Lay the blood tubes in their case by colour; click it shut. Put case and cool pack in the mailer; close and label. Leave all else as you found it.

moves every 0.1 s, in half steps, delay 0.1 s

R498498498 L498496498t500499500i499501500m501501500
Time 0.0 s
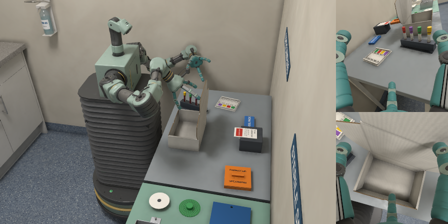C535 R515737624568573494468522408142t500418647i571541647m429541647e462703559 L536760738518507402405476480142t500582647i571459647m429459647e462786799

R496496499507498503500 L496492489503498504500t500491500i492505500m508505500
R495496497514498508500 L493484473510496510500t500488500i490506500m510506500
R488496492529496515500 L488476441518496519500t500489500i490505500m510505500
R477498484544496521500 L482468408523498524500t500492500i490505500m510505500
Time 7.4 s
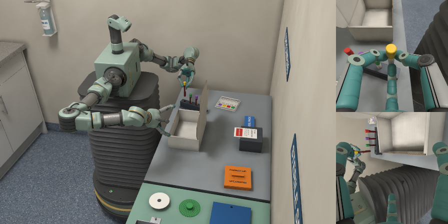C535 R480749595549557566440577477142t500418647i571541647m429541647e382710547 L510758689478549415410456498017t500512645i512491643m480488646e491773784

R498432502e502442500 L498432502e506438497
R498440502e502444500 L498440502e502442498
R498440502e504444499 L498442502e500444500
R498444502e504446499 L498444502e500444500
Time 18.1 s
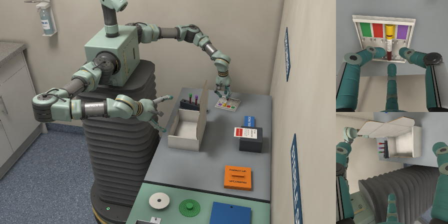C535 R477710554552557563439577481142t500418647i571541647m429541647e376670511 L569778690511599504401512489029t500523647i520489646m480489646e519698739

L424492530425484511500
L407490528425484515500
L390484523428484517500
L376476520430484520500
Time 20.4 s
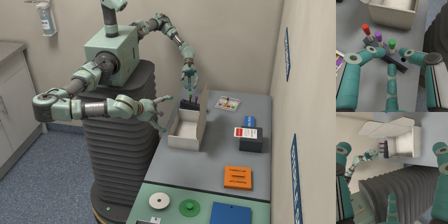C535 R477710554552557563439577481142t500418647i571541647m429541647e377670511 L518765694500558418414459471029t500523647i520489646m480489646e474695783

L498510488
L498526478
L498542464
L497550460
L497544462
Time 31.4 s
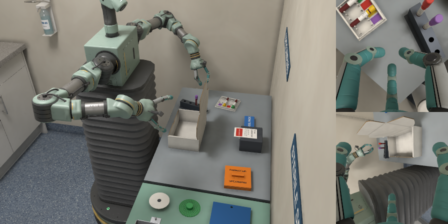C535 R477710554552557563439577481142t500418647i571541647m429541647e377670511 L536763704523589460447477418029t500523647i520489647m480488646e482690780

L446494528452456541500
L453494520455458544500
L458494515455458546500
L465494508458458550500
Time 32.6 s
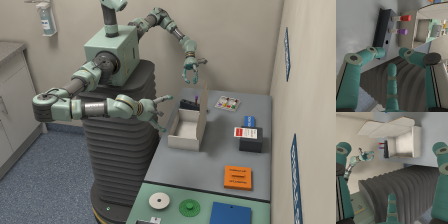C535 R477710554552557563439577481142t500418647i571541647m429541647e377670511 L522761704503560420544427448029t500523647i520489647m480488646e471687785

L517508444479464565500
L518518440484466562500
L516524438487468555500
L511528447493474544500e542530472
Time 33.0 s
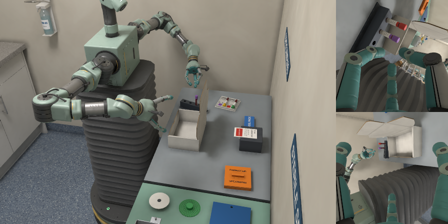C535 R477710554552557563439577481142t500418647i571541647m429541647e377670511 L525762696500551414575443466029t500523647i520489647m480488646e477692782

L505526459495480531500
L502516475
L498508488499494508500
L497502496
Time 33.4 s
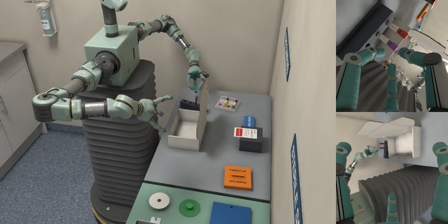C535 R477710554552557563439577481142t500418647i571541647m429541647e377670511 L527766690501548412586456476029t500523647i520489647m480488646e482696779

hold
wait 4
L500498498
hold
hold
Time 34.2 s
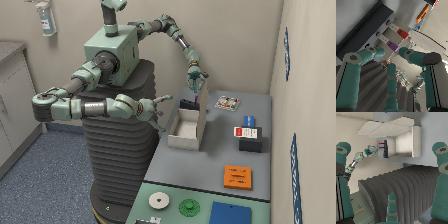C535 R477710554552557563439577481142t500418647i571541647m429541647e377670511 L526766689501548413587456477029t500523647i520489647m480488646e483697778

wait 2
L498510488
L498522474
L497538460
L496544454
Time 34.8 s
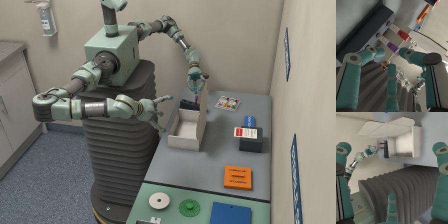C535 R477710554552557563439577481142t500418647i571541647m429541647e377670511 L527768688501548413587456477029t500523647i520489647m480488646e484698778

L497542458
L498534466
L498526474
L498520478
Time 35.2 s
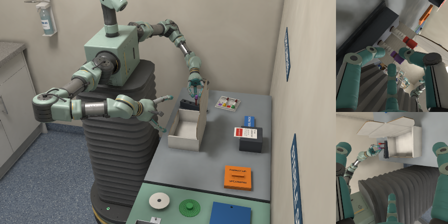C535 R477710554552557563439577481142t500418647i571541647m429541647e377670511 L526774681501548412587456477029t500523647i520489647m480488646e487703774

L497514484
hold
hold
hold
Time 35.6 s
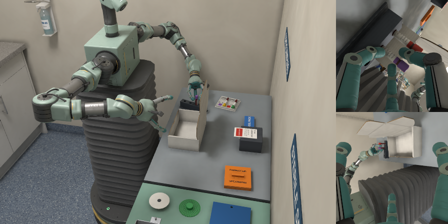C535 R477710554552557563439577481142t500418647i571541647m429541647e377670511 L526777678501548413587456477029t500523647i519489646m480488646e489706772

L498498500
Li501499500
Lt500493500m504502500
Lt500490498m508505497
Lt500490497
Lt500489496m508505496
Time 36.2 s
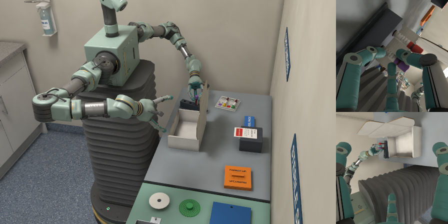C535 R477710554552557563439577481142t500418647i571541647m429541647e377670511 L526777678501549413587456477020t500515646i519489646m485491645e489706772

Lt500490496m508505496
hold
Lt500493497
Lm506507496
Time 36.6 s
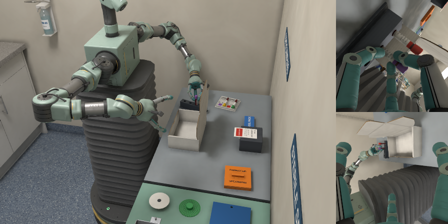C535 R477710554552557563439577481142t500418647i571541647m429541647e377670511 L526777678501549413587456477017t500511645i520488646m487491644e489706772

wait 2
L498484500
L498466500
L498444500
L498430500
L499422504501500504500
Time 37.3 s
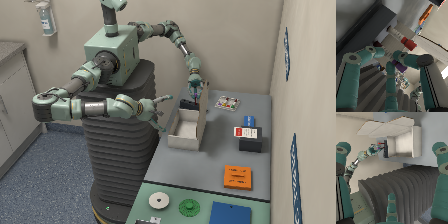C535 R478710554552557563439577481142t500418647i571541647m429541647e377670511 L526773678501549413587456477017t500511645i520488646m487491644e488704773

L506422513504502510500
L534444535517506513500
L564472552533512513500
L591498557550518506500
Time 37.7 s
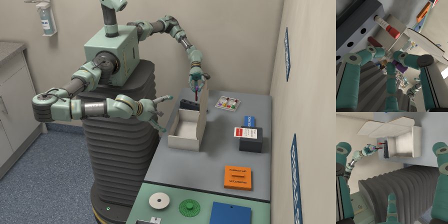C535 R477710554552557563439577481142t500418647i571541647m429541647e377670511 L528762681497552414588461474017t500511645i520488646m487491644e488697775

L602512549562524497500
L603516533567526490500e598456422
L599516519569528486500e602450409
L589514509570530484500
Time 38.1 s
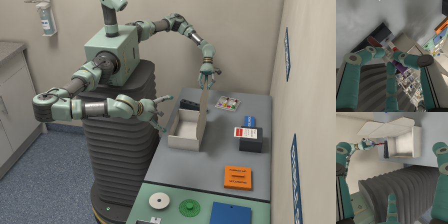C535 R478710554552558563439577481142t500418647i571541647m429541647e377670511 L543765688488575435584472453017t500511645i520488646m487491644e498691768

L579512500570532482500
L568510494568532482500
L559510490568532484500
L551510487568532484500
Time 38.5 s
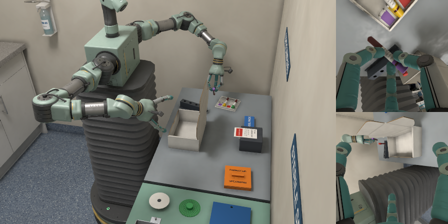C535 R477710554552557563439577481142t500418647i571541647m429541647e376670511 L555768689487594467572486432017t500511645i520488646m487491644e513683753

L542510485568532484500
L533510482568532484500
L525510481568530484500e548486358
L518508485566526484500e538502368
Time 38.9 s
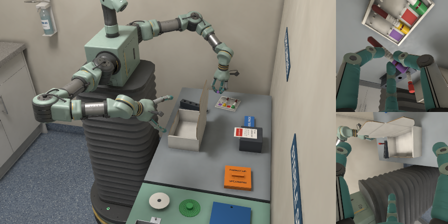C535 R477710554552557563439577481142t500418647i571541647m429541647e376670511 L562771688492600504559508420017t500511645i520488646m487491644e524677733

L510510488560522485500e527516386
L505508491547516488500e517518412
L501506496535510490500e511518437
hold
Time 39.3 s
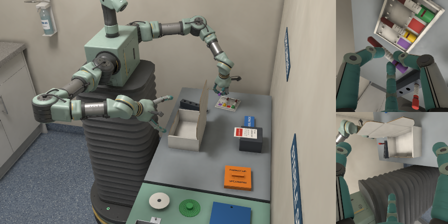C535 R477710554552557563439577481142t500418647i571541647m429541647e376670511 L565772687501594535551529419017t500511645i520488646m487491644e529677716

hold
L498498502504502497500
hold
hold
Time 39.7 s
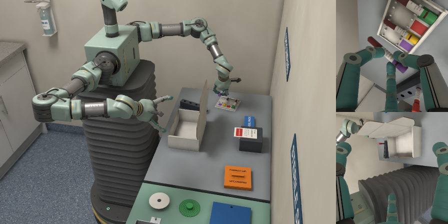C535 R477710554552557563439577481142t500418647i571541647m429541647e376670511 L565772687504591541551533421017t500511645i520488646m487491644e529679712

L498498500500500500500
L498502502
L498518502
L499536504
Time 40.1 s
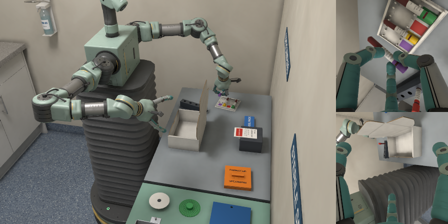C535 R477710554552557563439577481142t500418647i571541647m429541647e376670511 L565773687504591541551534421017t500511645i520488646m487491644e530679711

L499554506502500500500
L499564506
L499562506502500498500
L499552506502500498500
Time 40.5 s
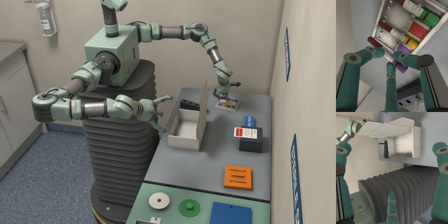C535 R477710554552557563439577481142t500418647i571541647m429541647e376670511 L565781687504591542550534421017t500511645i520488646m487491644e530684709

L501538504
L501528506
L501518508
L502510512
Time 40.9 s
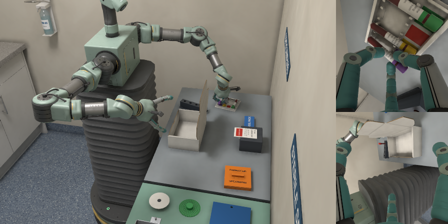C535 R477710554552557563439577481142t500418647i571541647m429541647e376670511 L565787688504590542551535421017t500511645i520488646m487491644e529689708

hold
hold
hold
hold
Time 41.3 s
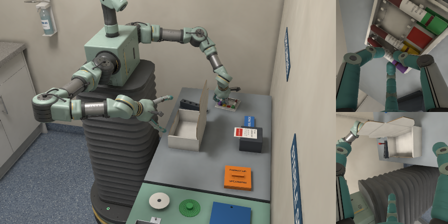C535 R477710554552557563439577481142t500418647i571541647m429541647e376670511 L566788689505590542551534421017t500511645i520488646m487491644e529691708

hold
L501496504t500497499m503504498
L501492504t500501500m501500500
L501484504t500501500i501499500m499499500
L501474504t500503500i503498500m498499500
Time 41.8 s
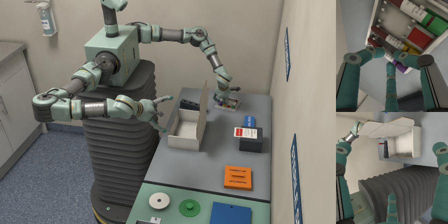C535 R477710554552557563439577481142t500418647i571541647m429541647e376670511 L566788689505590542551534421019t500512646i520488646m487490645e529691708

L498462502t500503500m497499500
L498452500i501500500
L497450496t500506500i498501500m498499501
L497452496t500507500i497502500m498500501
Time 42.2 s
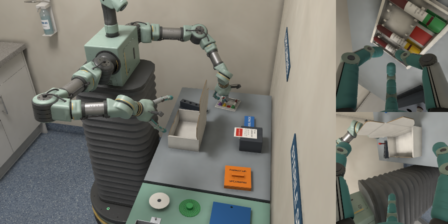C535 R477710554552557563439577481142t500418647i571541647m429541647e376670511 L566782689505590542551534421025t500516646i522487646m484489645e529686710

L497466496t500506501m497500501
Li499501500m497500501
hold
Lt500501500
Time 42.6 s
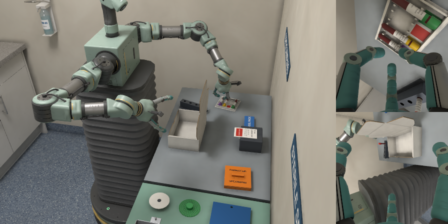C535 R477710554552557563439577481142t500418647i571541647m429541647e376670511 L566778688505590542551534421029t500522646i520488646m481489646e530683710

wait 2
L498494502496500490500
L502488502491498481500
L511484502480492467500
L518480499470486456500
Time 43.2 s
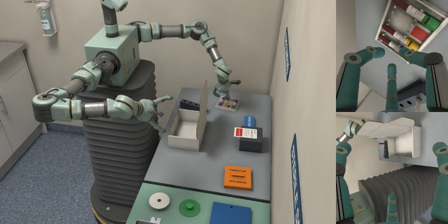C535 R477710554552557563439577481142t500418647i571541647m429541647e376670511 L566777688509591540553530421029t500523646i520488646m481489646e529682711

L528480495459480452500
L533482492453476453500
L538486487446470459500
L538490485441468466500
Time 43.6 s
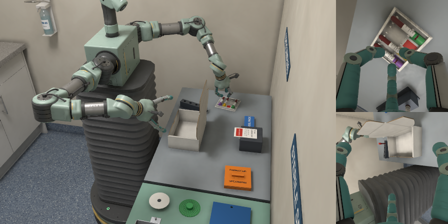C535 R477710554552557563439577481142t500418647i571541647m429541647e376670511 L571774686528593524565500424029t500523646i520489646m481489646e527681723

L533494482438466470500
L527496483437464476500
L519498482436464483500
L511500482435462489500
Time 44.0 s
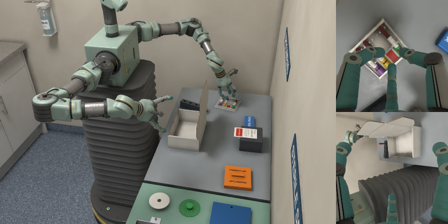C535 R477710554552557563439577481142t500418647i571541647m429541647e376670511 L577774683541591501575467442029t500523646i520489646m481489646e523686736

L499504480434462495500
L486506480433460501500
L470508481434460505500
L456510481437458509500
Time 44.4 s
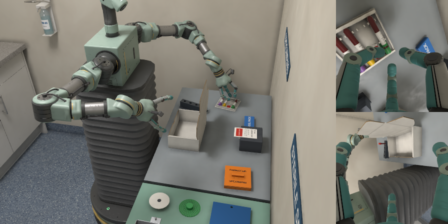C535 R477710554552557563439577481142t500418647i571541647m429541647e376670511 L577775678545586476583450477029t500523646i520489646m481489646e515697747

L438512484440458515500
L429512486442456518500
L427514490447456521500
L434514493453458520500e456540536
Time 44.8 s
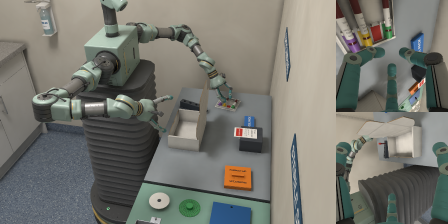C535 R477710554552557563439577481142t500418647i571541647m429541647e376670511 L569777675546580462588453508029t500523646i520489646m481489646e509703754

L453512496463464519500
L471510499474474515500
L486504500486484511500
L492502501493492505500
